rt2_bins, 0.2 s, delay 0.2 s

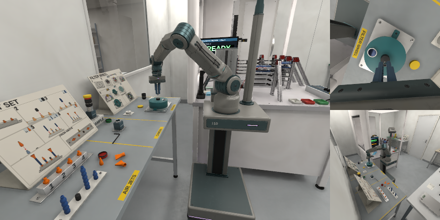R -61 -459 117, 0 -1 -100, 51 -86 1, 8. Base. Camera 1064 -142 420, -91 -22 -35, -22 98 -5

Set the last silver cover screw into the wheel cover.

0 152 128 126 128 129 98 254 128 128 128
